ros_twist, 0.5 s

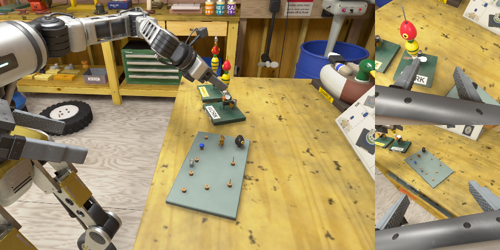R 378 -102 280, 51 64 -58, 84 -52 16, 110. L 484 397 172, 59 50 -63, 62 -79 -5, 62. Base. Camera 654 -317 505, -30 77 -56, 94 35 -1

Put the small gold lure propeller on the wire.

right_twist: {linear: {x: 0.000, y: 0.000, z: 0.000}, angular: {x: 0.00, y: 0.00, z: 0.00}}
right_gripper: {position: 0.110}
left_twist: {linear: {x: 0.063, y: -0.159, z: -0.135}, angular: {x: -0.27, y: 0.51, z: -0.95}}
left_gripper: {position: 0.062}
cmd_vel: {linear: {x: 0.000, y: 0.000}, angular: {z: 0.000}}
